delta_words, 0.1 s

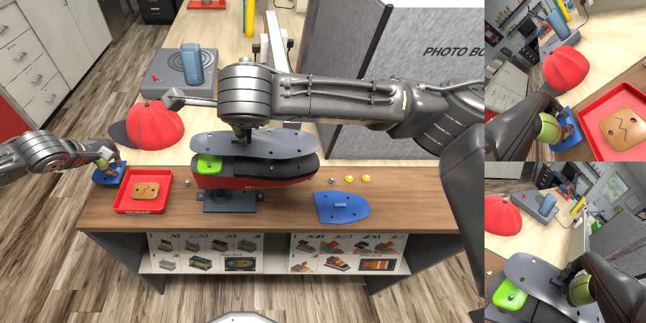R 4 359 368, 3 100 8, 10 -8 99, 5, tips 15 37 124, 24 56 126, 7 58 124, -10 43 56, -22 41 51. L -350 519 405, 1 100 3, -1 3 -100, 3, tips 16 -37 124, 16 -64 125, 7 -45 62, -10 -43 56, -22 -42 51. Base. Head 0 50. Camera 1387, 0 77 64, 100 0 0

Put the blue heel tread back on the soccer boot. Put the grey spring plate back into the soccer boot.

R right 1 down 3 near 14 ccw 1 close 5t504518493i497489496m499492496r500500500l501499501 L right 0 tipaway 0 close 2t502482493i503517494m500501501r500501500l501501501 B500500500
